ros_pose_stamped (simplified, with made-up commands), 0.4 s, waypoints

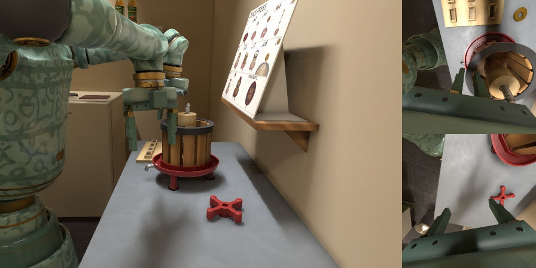R 446 -223 182, 7 -12 -99, 84 55 0, 88. L 465 17 196, -10 1 -99, 94 -33 -10, 21. Base. Camera 485 -851 362, 10 96 -24, 99 -10 4
right_pose: {position: {x: 0.4458, y: -0.2235, z: 0.1822}, orientation: {x: 0.474, y: 0.878, z: -0.035, w: 0.061}}
right_gripper: {position: 0.0881}
left_pose: {position: {x: 0.4648, y: 0.0173, z: 0.1962}, orientation: {x: -0.814, y: -0.579, z: 0.039, w: 0.032}}
left_gripper: {position: 0.0211}
base: {forward: 0.0000, left: 0.0000, turn_left: 0.000}

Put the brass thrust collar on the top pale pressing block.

right_pose: {position: {x: 0.5007, y: -0.2190, z: 0.1325}, orientation: {x: 0.339, y: 0.937, z: -0.027, w: 0.078}}
right_gripper: {position: 0.0961}
left_pose: {position: {x: 0.4646, y: 0.0184, z: 0.2088}, orientation: {x: -0.814, y: -0.579, z: 0.039, w: 0.031}}
left_gripper: {position: 0.0271}
base: {forward: 0.0000, left: 0.0001, turn_left: 0.000}
